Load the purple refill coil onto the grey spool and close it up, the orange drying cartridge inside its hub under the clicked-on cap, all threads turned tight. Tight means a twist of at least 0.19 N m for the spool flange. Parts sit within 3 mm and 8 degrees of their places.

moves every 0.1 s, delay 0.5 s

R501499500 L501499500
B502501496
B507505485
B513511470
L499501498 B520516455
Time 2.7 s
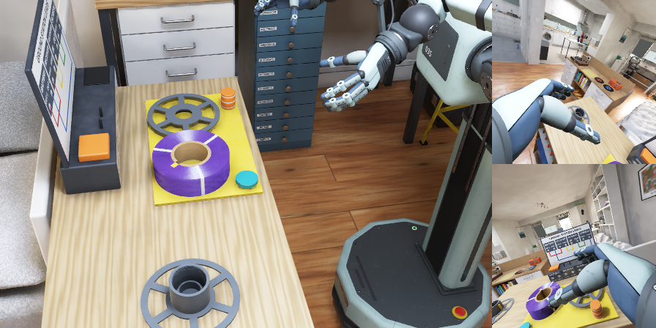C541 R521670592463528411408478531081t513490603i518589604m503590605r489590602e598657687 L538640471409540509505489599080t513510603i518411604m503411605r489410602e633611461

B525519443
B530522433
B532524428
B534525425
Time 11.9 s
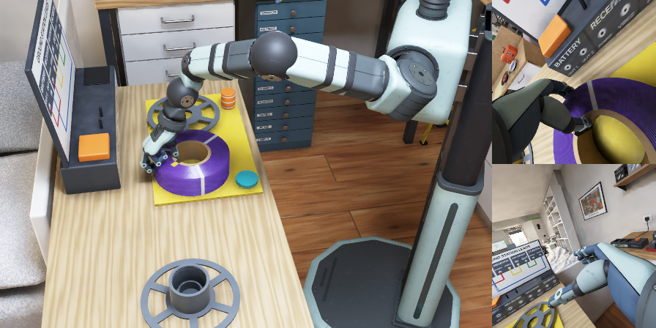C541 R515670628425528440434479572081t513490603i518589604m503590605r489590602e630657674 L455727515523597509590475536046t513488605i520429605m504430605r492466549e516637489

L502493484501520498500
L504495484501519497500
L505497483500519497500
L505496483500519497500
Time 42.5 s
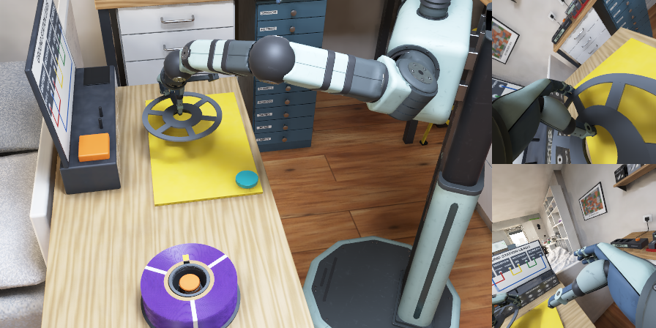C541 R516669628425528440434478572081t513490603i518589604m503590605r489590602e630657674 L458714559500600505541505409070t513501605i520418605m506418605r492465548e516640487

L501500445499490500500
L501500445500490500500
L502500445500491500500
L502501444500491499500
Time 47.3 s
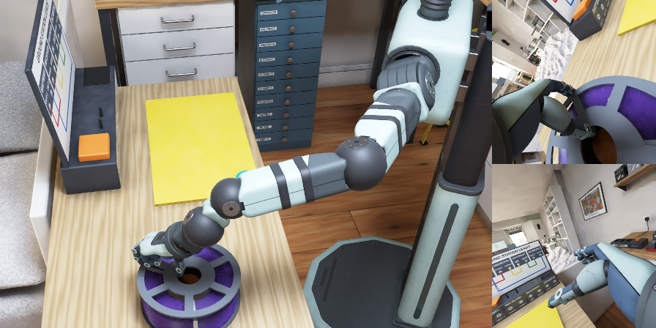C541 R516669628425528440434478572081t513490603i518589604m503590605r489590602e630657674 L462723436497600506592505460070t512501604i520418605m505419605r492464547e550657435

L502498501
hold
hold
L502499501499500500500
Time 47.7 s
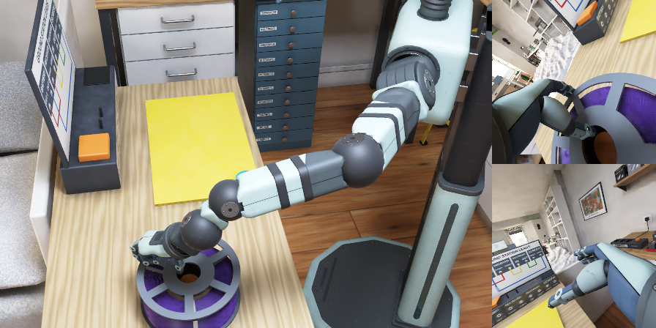C541 R516669628425528440434478572081t513490603i518589604m503590605r489590602e630657674 L461721436498599512592506461070t513501604i519418605m505419605r492464547e549656436

L502499501497500500500
L502499500495500501500
L502498500494500501500
L502499501495500501500
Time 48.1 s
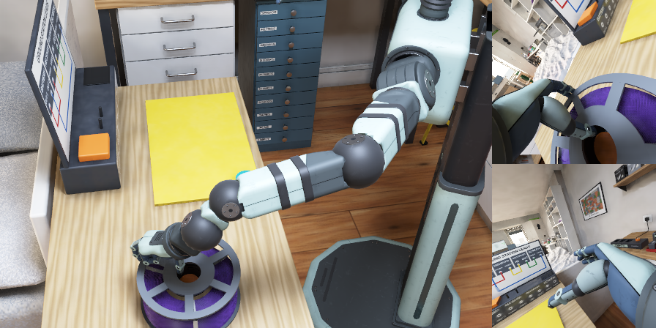C541 R516669628425528440434478572081t513490603i518589604m503590605r489590602e630657674 L462721436498599513592507461070t513501604i519418605m505419605r492464547e549656436

L502499501496500501500
hold
hold
hold
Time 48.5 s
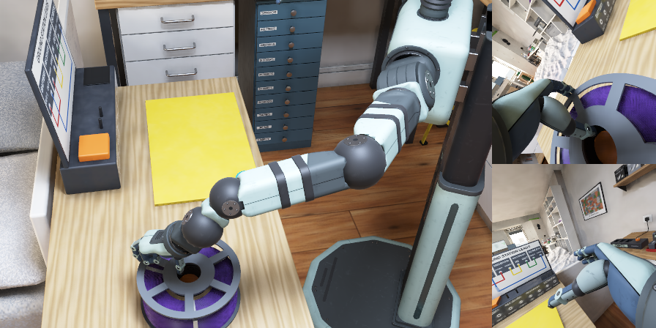C541 R516669628425528440434478572081t513490603i518589604m503590605r489590602e630657674 L462722436497600508592506460070t513501604i519418605m505419605r492464547e549657435

L501499501
L501500500501499500500
L502501500
L502502500
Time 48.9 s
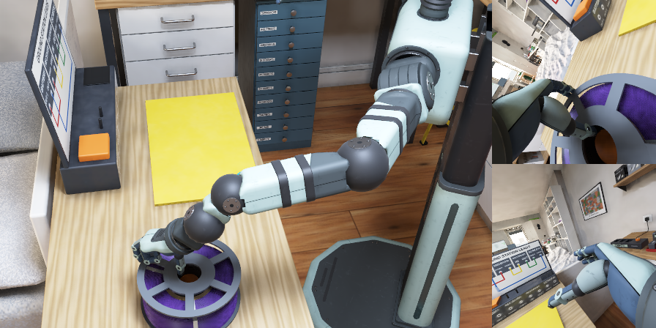C541 R516669628425528440434478572081t513490603i518589604m503590605r489590602e630657674 L462722436497600504592505460070t513501604i519418605m505419605r492464547e550657435

L502502501
L501502501
L501502501
L502501500
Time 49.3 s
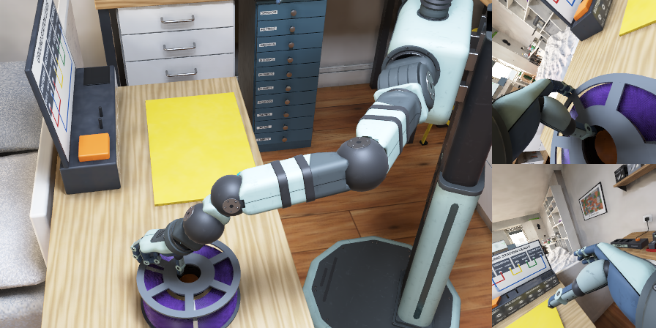C541 R516669628425528440434478572081t513490603i518589604m503590605r489590602e630657674 L462722436497600505592505461070t513501604i519418605m505419605r492464547e550657435

hold
hold
hold
hold
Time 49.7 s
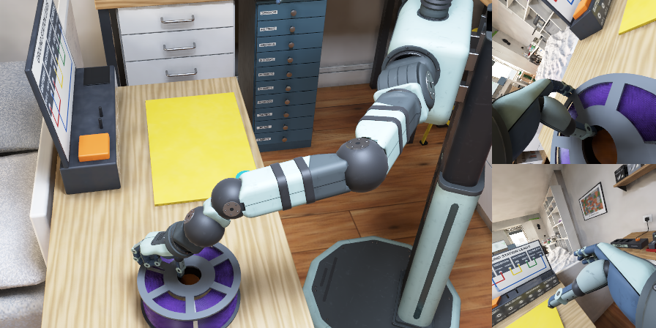C541 R516669628425528440434478572081t513490603i518589604m503590605r489590602e630657674 L462724436497600505592505461070t513501604i519418605m505419605r492464547e550658435

hold
hold
L503499500
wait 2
Lt500491501i500506501m500504501
L502500500t500497500i500502500m500502500
Lt500501500i499500500m500500499
L502499500i499500500m500499500
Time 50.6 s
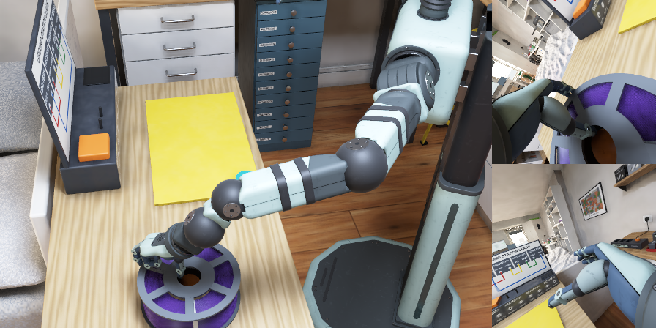C541 R516669628425528440434478572081t513490603i518589604m503590605r489590602e630657674 L462724436496600505592505461070t513501604i519418605m505418605r492464547e550658435

L502498500t500501500i500500501
L502497500t500501500i500500501m500499500
Lt500503500i500498500m500498500
Lt500507499i500495499m500493500r500501502
Li500495498m500495500r500502505
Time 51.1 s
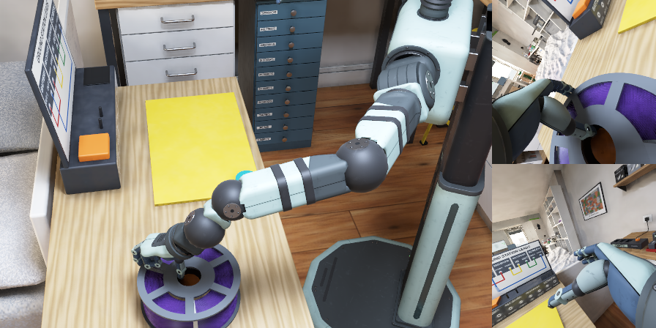C541 R516669628425528440434478572081t513490603i518589604m503590605r489590602e630657674 L462724435497600505592505461073t512502604i519416605m505417605r492464547e550658435

Li500498499m500498500r500502505
Lr500501505
Li500499500r500501504
L501499501
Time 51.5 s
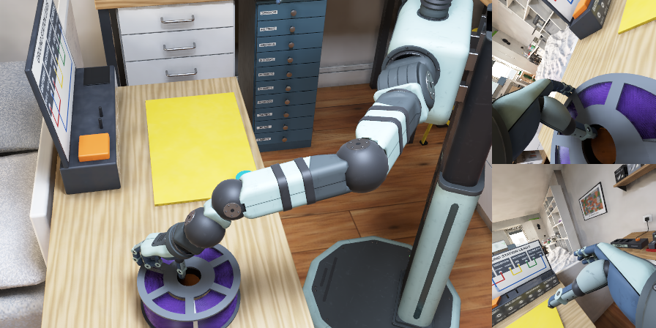C541 R516669628425528440434478572081t513490603i518589604m503590605r489590602e630657674 L462724435497600505592505461076t512504604i520414605m505415605r492464547e550658435

Lr500500502
L501498501
hold
hold
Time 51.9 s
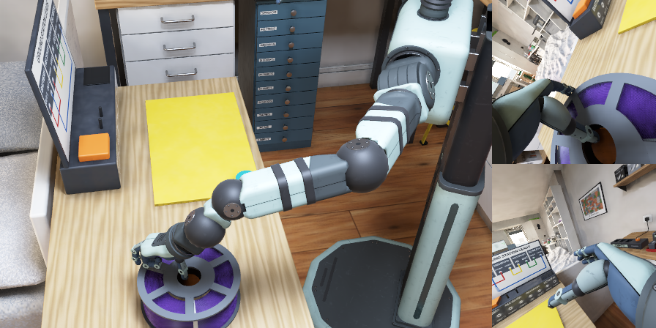C541 R516669628425528440434478572081t513490603i518589604m503590605r489590602e630657674 L462724435497600505592505461080t512509603i519413605m505411605r492466553e550658435

hold
L502494500t500501500
L501488500i500499500m500499500
L495483499502500504500
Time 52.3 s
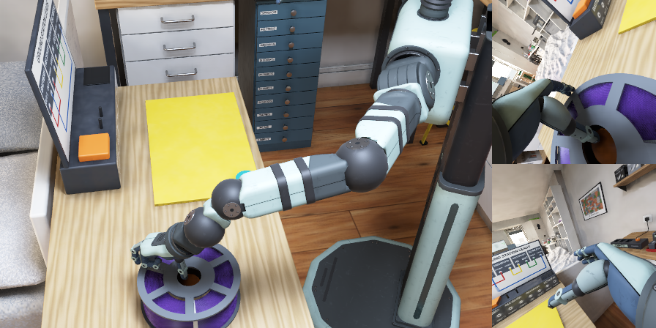C541 R516669628425528440434478572081t513490603i518589604m503590605r489590602e630657674 L462724435497600505592505461080t512509603i520412605m505411605r492466555e550658435

L488483497504500509500
L482486496506500514500
L480489494507500516500
L481491494506500516500
L485494495505500513500
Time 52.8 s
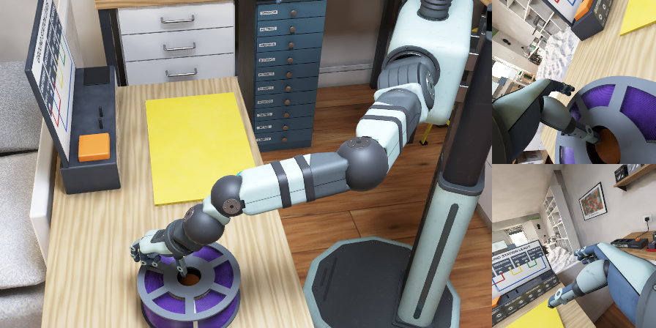C541 R516669628425528440434478572081t513490603i518589604m503590605r489590602e630657674 L461721435496600505592505461080t512511603i520411604m505411605r492466555e550657435

L491502498504500509500
L496509502502499505500
L500509510
L503505518500497501500
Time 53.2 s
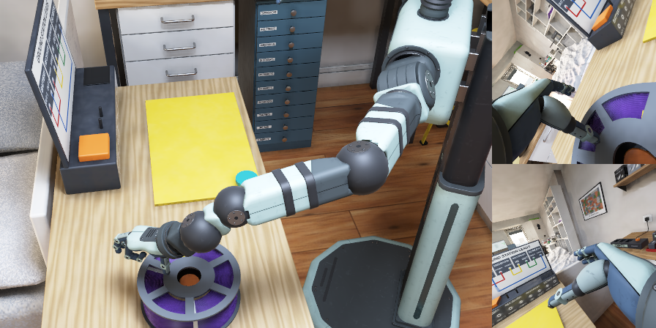C541 R516669628425528440434478572081t513490603i518589604m503590605r489590602e630657674 L453716433477596513589526463080t512510603i520412605m505410605r492466555e550659434

L508501524500496501500
L514500529500496500500e524530490
L523499531500496500500e529540491
L531499526500495500500t502500500e534543494
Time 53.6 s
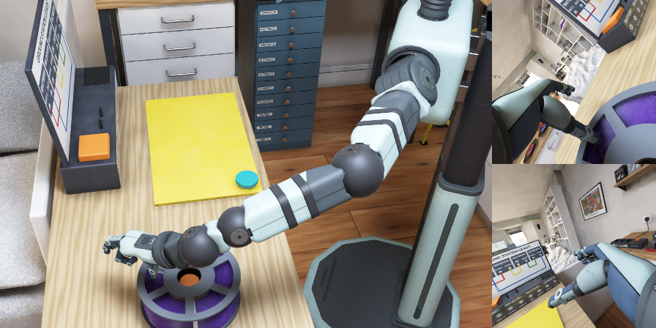C541 R516669628425528440434478572081t513490603i518589604m503590605r489590602e630657674 L448718433467593517586537465080t512510603i520412605m505410605r492466555e549661435

L537499516500494500500e536540497
L539498507500495500500t502501500e536534500
L539499496500495500500
L537499487500495500500
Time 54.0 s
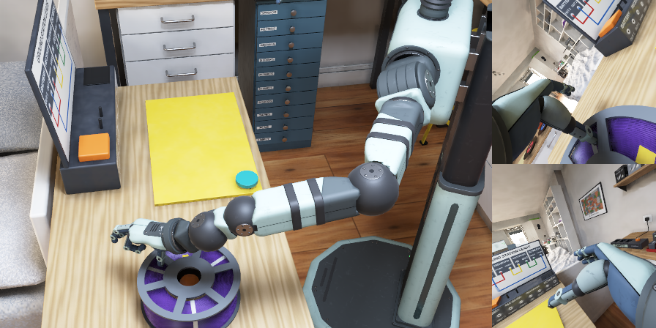C541 R516669628425528440434478572081t513490603i518589604m503590605r489590602e630657674 L451718443465592516587538469080t511510603i520412605m505410605r492466555e556669432

L532500479500495499500
L527500473500495499500
L520500467500495500500t500502499
L513500463500495500500
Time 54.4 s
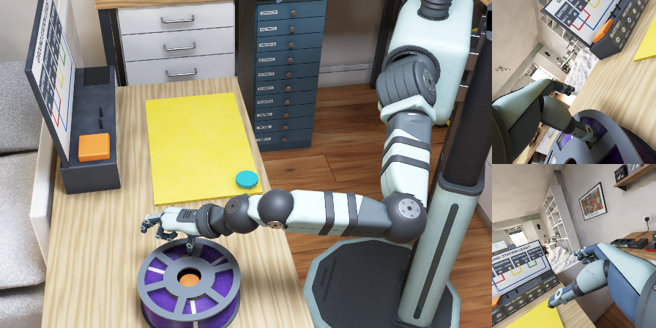C541 R516669628425528440434478572081t513490603i518589604m503590605r489590602e630657674 L466718449463592512589539475080t512510603i520412605m505410605r492466555e571686431

L503500462500495500500
L494499463500495500500e490494498
L486499465500495500500t498501500
L480500469500495500500
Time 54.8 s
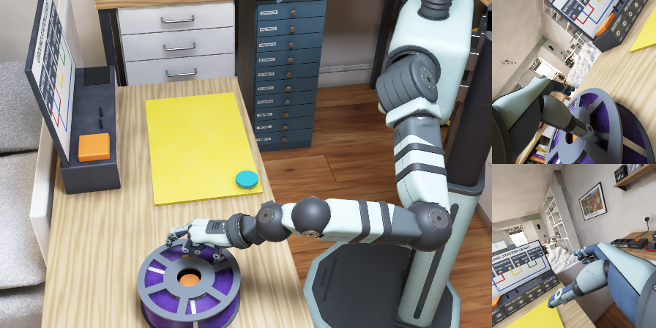C541 R516669628425528440434478572081t513490603i518589604m503590605r489590602e630657674 L478718439462592509591539482080t514510604i520412605m505410605r492466555e584692432

L473500475500495500500t498500500
L467499481500494500500t498500500
L464499491499494500500t498499500
L463499499499494500500
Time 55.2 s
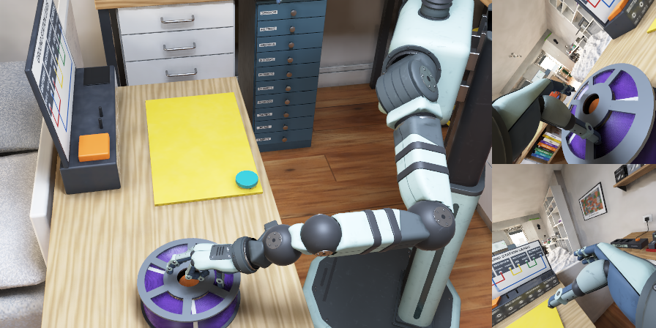C541 R516669628425528440434478572081t513490603i518589604m503590605r489590602e630657674 L479718425462592507591539488080t514511603i520412605m505410605r492466555e585690431

L465499509499494501500t499498501
L467498518500494501500t500497501
L474498527500495501500t500497501
L481498533500495501500
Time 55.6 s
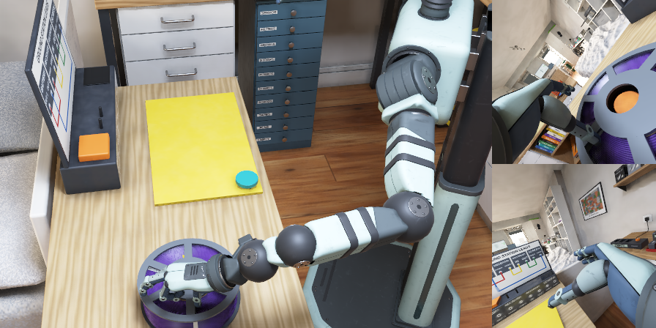C541 R516669628425528440434478572081t513490603i518589604m503590605r489590602e630657674 L466719414462592504592538497080t513513603i520412605m505410605r492466555e573684430

L492500538500494500500t501499500
L501499539500494500500
L512500537500494500500t502500500
L521499534500495501500
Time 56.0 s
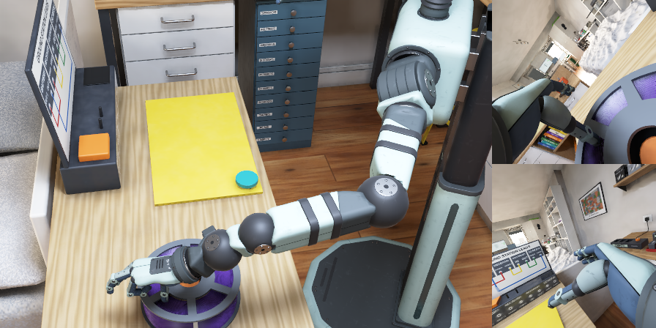C541 R516669628425528440434478572081t513490603i518589604m503590605r489590602e630657674 L453719417462593501593538503080t511512603i520412605m505410605r492466555e561675431

L529499527500495500500t503501500
L535499519500495500500
L539499510500494500500
L540499500500494500500
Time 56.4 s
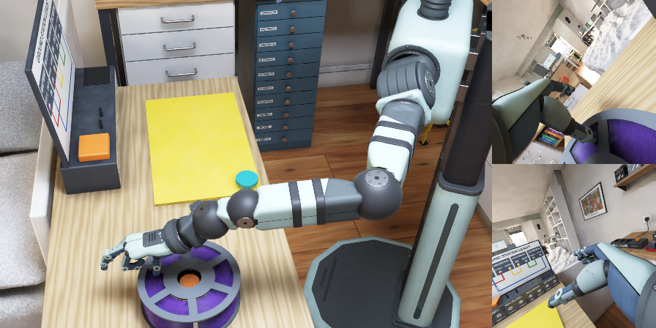C541 R516669628425528440434478572081t513490603i518589604m503590605r489590602e630657674 L448719433463593498592537511080t511510603i520412605m505410605r492466555e558672431

L537499490500495500500
L534500484500495499500
L527500480500496499500t499502499
L520499480500497500500e520510503
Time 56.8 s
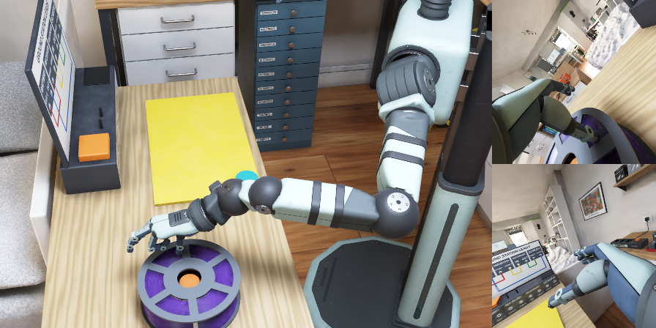C541 R516669628425528440434478572081t513490603i518589604m503590605r489590602e630657674 L460719443462592494591538518080t513509603i520412605m505410605r492466555e567683431

L513500483500497500500e513508503
L509500488t499501499e507505502
L505499493t499500499
Lt499499499
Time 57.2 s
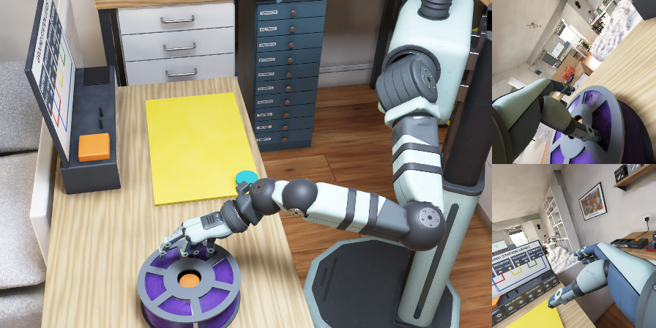C541 R516669628425528440434478572081t513490603i518589604m503590605r489590602e630657674 L475718439463592491589538525080t515509603i520412605m505410605r492466555e581692432

L501499499t499498500
Lt499497501
Lt500497501
Lt501497501
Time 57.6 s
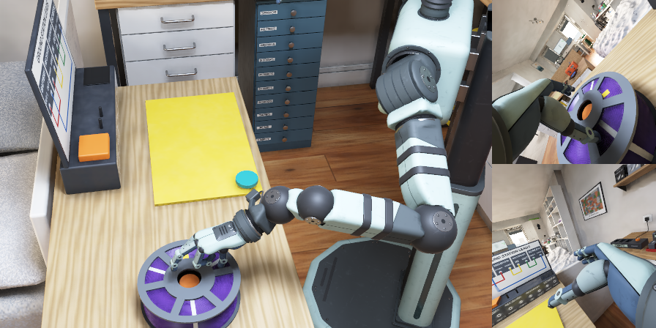C541 R516669628425528440434478572081t513490603i518589604m503590605r489590602e630657674 L479718433463592490588538528080t514510603i520412605m505410605r492466555e587695433

L500500500t500498500
Lt498501501
Lt498504500
hold
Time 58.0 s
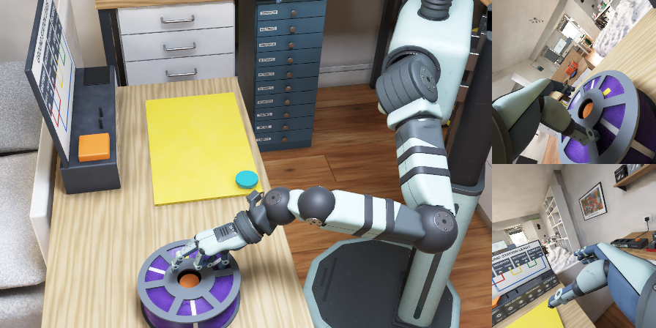C541 R516669628425528440434478572081t513490603i518589604m503590605r489590602e630657674 L480719432463592490588538528080t514508602i520412605m505410605r492466555e588695433

Lt498503499
Lt498503499
Lt498503499
hold
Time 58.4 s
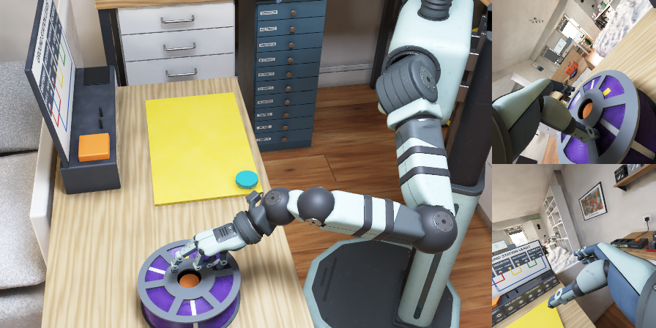C541 R516669628425528440434478572081t513490603i518589604m503590605r489590602e630657674 L480719432463592490588538528080t514507604i520412605m505410605r492466555e587695433

hold
Lt499501499
hold
Lt499500499
Lt499499500
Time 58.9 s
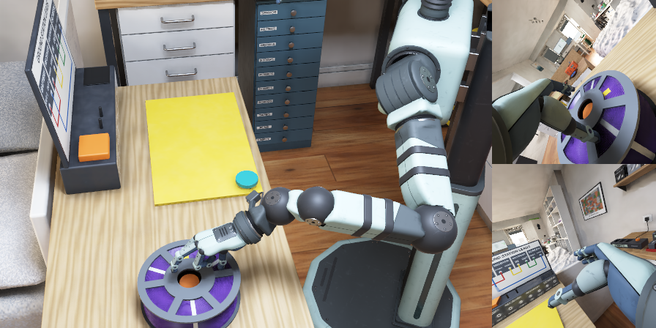C541 R516669628425528440434478572081t513490603i518589604m503590605r489590602e630657674 L480719432463592490588538528080t513510603i520412605m505410605r492466555e587695433

Lt499498501
Lt499497501
Lt500496501
hold
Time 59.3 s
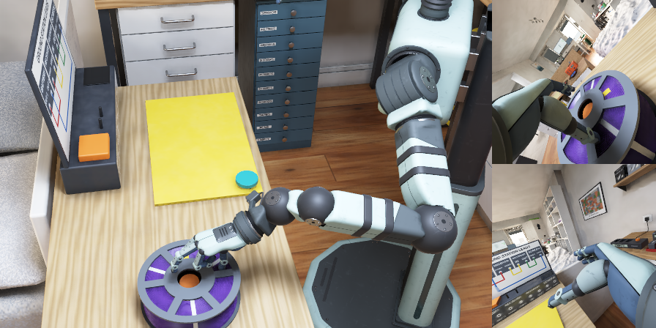C541 R516669628425528440434478572081t513490603i518589604m503590605r489590602e630657674 L480719432463592490588538528080t513510603i520412605m505410605r492466555e587695433

Lt500497500
hold
Lt499500500
Lt499502500
hold
Lt499503500
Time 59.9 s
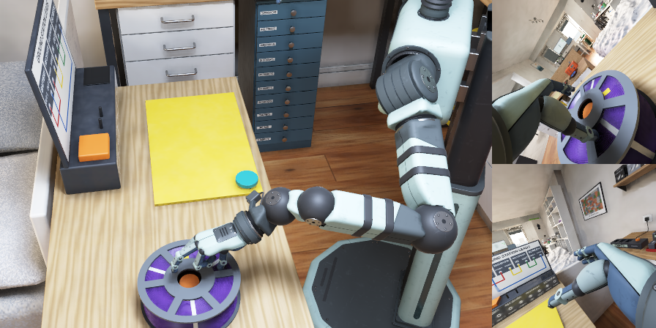C541 R516669628425528440434478572081t513490603i518589604m503590605r489590602e630657674 L480719432463592490588538528080t513507603i520412605m505410605r492466555e587695433

L501498499t500502499
L501493499
L498489499500500499500
L490491497502500494500t499501500
L480497493503500489500
L471502490505500485500t500502501
L468506489505500483500
L470506489505500483500t500501500
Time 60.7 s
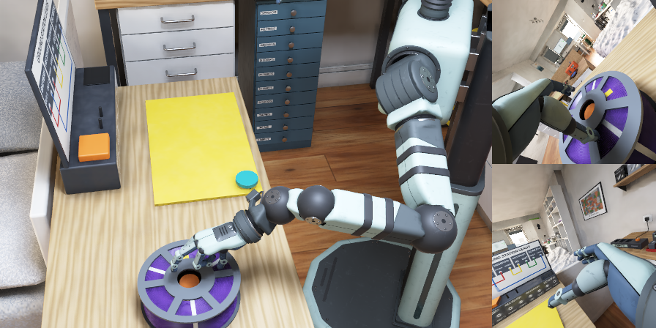C541 R516669628425528440434478572081t513490603i518589604m503590605r489590602e630657674 L480717431463592490588538528080t513508603i520412605m505410605r492466555e587694433

L474505489504500485500
L482506491503499490500
L489508495502499494500
L496511498
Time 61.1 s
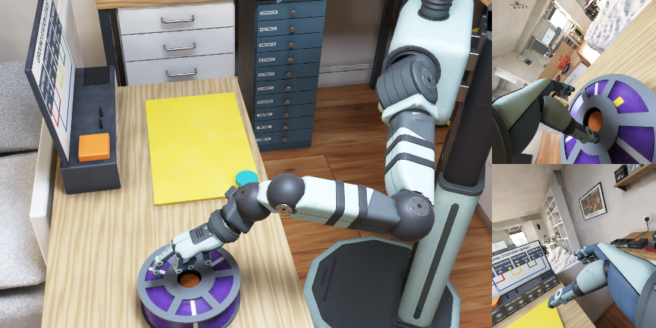C541 R516669628425528440434478572081t513490603i518589604m503590605r489590602e630657674 L471717428480598495593521530080t513510603i520412605m505410605r492466555e573683429

L500510499
L502507500
hold
hold
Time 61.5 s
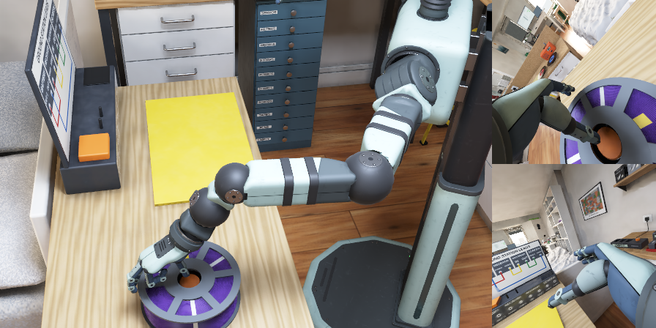C541 R515669628425528440434479572081t513490603i518589604m503590605r489590602e630657674 L462720425499600501595501531080t513511603i520412605m505410605r492466555e553663433

Lt500493501i500502500m500502500
Lt500490501i500505500m500505500
Lt500491501i500504500m500505500
Lm500505500
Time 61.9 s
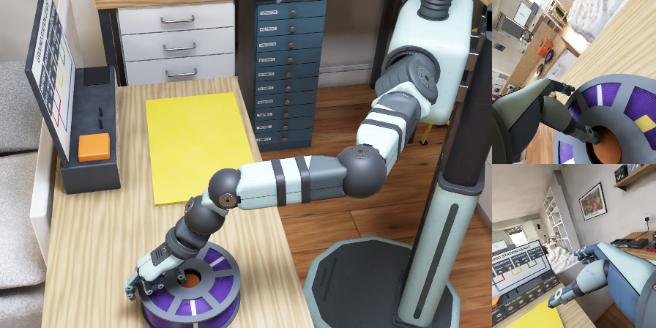C541 R516669628425528440434478572081t513490603i518589604m503590605r489590602e630657674 L461725424501600502595498531080t513511603i520412605m505410605r492466555e550661435

Lt500499501i501496499m500505500
Lm500505500
Lm500505500
Lm500501500
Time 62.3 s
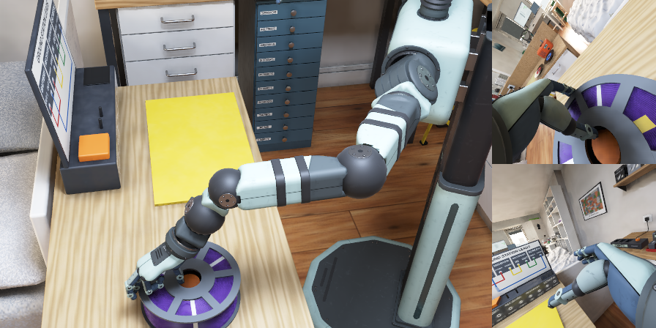C541 R516669628425528440434478572081t513490603i518589604m503590605r489590602e630657674 L461725424501600502595498531076t513504604i519417606m505413605r492466555e550661435

Lt500483501i499506501m500507500r500500499
Lt501468499i499514503m500514499r500500497
L501499500500501500500t501460496i499517502m500519498
L500499501500502500500i499515502m500520498
